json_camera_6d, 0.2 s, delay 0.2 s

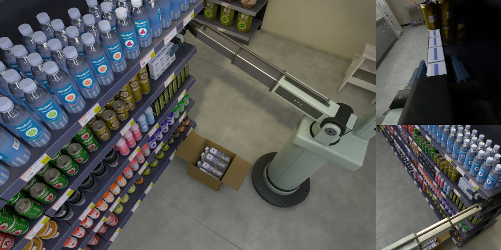R -124 -415 1365, -50 84 -19, -85 -44 29, 64. Camera 2028, -1 -54 -84
{"arm": {"position": [-0.124, -0.415, 1.365], "rotation": [-0.162, -0.308, -0.937, -0.849, -0.441, 0.292], "gripper": 0.064}}

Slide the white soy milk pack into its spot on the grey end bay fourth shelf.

{"arm": {"position": [-0.109, -0.435, 1.375], "rotation": [-0.164, -0.303, -0.939, -0.849, -0.442, 0.291], "gripper": 0.094}}
